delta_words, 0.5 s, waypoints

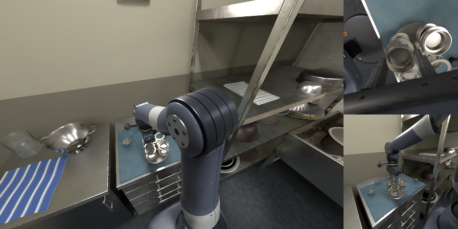R -125 509 395, 0 100 0, -37 0 93, 53. Base. Camera 671, 0 61 79, 100 0 0

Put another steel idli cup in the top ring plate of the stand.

R right 3 down 9 ccw 1 tipright 1 close 8 B500500500
